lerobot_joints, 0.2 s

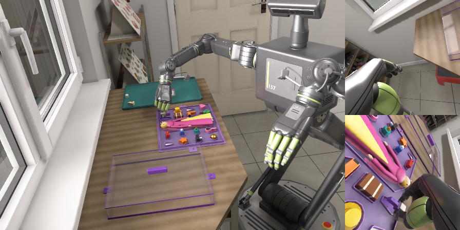R joints 103 99 -110 109 109 -49 -65, 395 -435 42, 27 -16 -95, 50 87 0, 6, tips 15 32 124, 16 60 125, 7 45 62, -10 42 56, -22 42 51. L joints 102 67 -72 116 79 -90 47, 454 287 242, 0 0 -100, -100 0 0, 96, tips 15 12 123, 21 -106 124, 4 -106 125, -13 -107 122, -28 -104 102. Torso joints 302. Base. Camera 1033 702 762, -45 -75 -49, -82 56 -11
{"right_j1.pos": 103.2, "right_j2.pos": 98.7, "right_j3.pos": -110.4, "right_j4.pos": 108.7, "right_j5.pos": 108.9, "right_j6.pos": -48.9, "right_j7.pos": -65.4, "right_grip.pos": 6, "right_thumb_x.pos": 15.4, "right_thumb_y.pos": 32.1, "right_thumb_z.pos": 124.1, "right_index_x.pos": 15.6, "right_index_y.pos": 60.3, "right_index_z.pos": 124.8, "right_middle_x.pos": 6.9, "right_middle_y.pos": 45.3, "right_middle_z.pos": 62.4, "right_ring_x.pos": -10.0, "right_ring_y.pos": 42.3, "right_ring_z.pos": 55.9, "right_little_x.pos": -21.8, "right_little_y.pos": 41.7, "right_little_z.pos": 50.8, "left_j1.pos": 101.7, "left_j2.pos": 67.4, "left_j3.pos": -71.6, "left_j4.pos": 116.2, "left_j5.pos": 79.3, "left_j6.pos": -89.6, "left_j7.pos": 47.2, "left_grip.pos": 100, "left_thumb_x.pos": 15.1, "left_thumb_y.pos": 12.0, "left_thumb_z.pos": 123.1, "left_index_x.pos": 21.1, "left_index_y.pos": -105.7, "left_index_z.pos": 124.2, "left_middle_x.pos": 4.0, "left_middle_y.pos": -106.2, "left_middle_z.pos": 125.3, "left_ring_x.pos": -12.5, "left_ring_y.pos": -106.9, "left_ring_z.pos": 121.5, "left_little_x.pos": -28.1, "left_little_y.pos": -104.4, "left_little_z.pos": 102.2, "t1.pos": 301.5, "forward.pos": 0.0, "left.pos": 0.0, "turn_left.pos": 0.0}

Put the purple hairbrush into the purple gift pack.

{"right_j1.pos": 102.9, "right_j2.pos": 98.7, "right_j3.pos": -110.7, "right_j4.pos": 108.6, "right_j5.pos": 109.0, "right_j6.pos": -48.3, "right_j7.pos": -65.8, "right_grip.pos": 0, "right_thumb_x.pos": 16.1, "right_thumb_y.pos": 42.4, "right_thumb_z.pos": 121.4, "right_index_x.pos": 17.0, "right_index_y.pos": 50.5, "right_index_z.pos": 121.4, "right_middle_x.pos": 6.8, "right_middle_y.pos": 45.3, "right_middle_z.pos": 62.3, "right_ring_x.pos": -10.5, "right_ring_y.pos": 41.8, "right_ring_z.pos": 56.5, "right_little_x.pos": -21.1, "right_little_y.pos": 40.9, "right_little_z.pos": 51.4, "left_j1.pos": 101.7, "left_j2.pos": 67.4, "left_j3.pos": -71.6, "left_j4.pos": 116.2, "left_j5.pos": 79.3, "left_j6.pos": -89.6, "left_j7.pos": 47.2, "left_grip.pos": 100, "left_thumb_x.pos": 15.1, "left_thumb_y.pos": 12.0, "left_thumb_z.pos": 123.1, "left_index_x.pos": 21.1, "left_index_y.pos": -105.7, "left_index_z.pos": 124.2, "left_middle_x.pos": 4.0, "left_middle_y.pos": -106.2, "left_middle_z.pos": 125.3, "left_ring_x.pos": -12.5, "left_ring_y.pos": -106.9, "left_ring_z.pos": 121.5, "left_little_x.pos": -28.1, "left_little_y.pos": -104.4, "left_little_z.pos": 102.2, "t1.pos": 301.5, "forward.pos": -0.1, "left.pos": -0.1, "turn_left.pos": 0.0}
